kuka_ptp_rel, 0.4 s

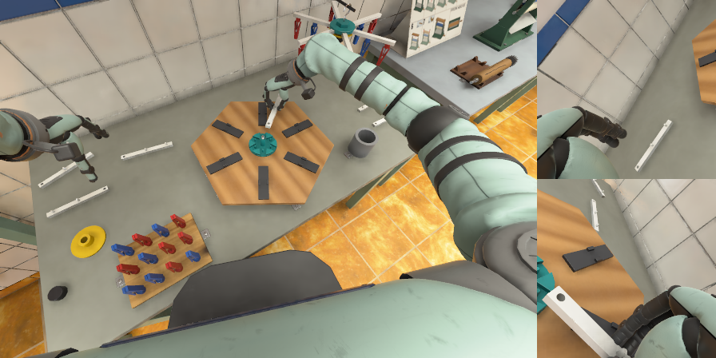R joints 60 40 -45 73 100 -72 -8, 592 -135 125, 0 0 -100, 50 86 0, 10, tips 12 27 104, 18 49 105, 3 50 105. L joints 48 85 -34 142 90 -96 99, 396 254 250, 0 0 -100, -100 0 0, 81, tips 13 10 103, 18 -89 104, 3 -90 105. Torso joints 278. Base. Camera 107 -13 588, 46 -11 -88, -19 -98 2

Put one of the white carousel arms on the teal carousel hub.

R: PTP_REL {A1 2.67, A2 -6.45, A3 0.56, A4 -8.98, A5 8.39, A6 -6.69, A7 -15.81}
R: GRIP(0.0)
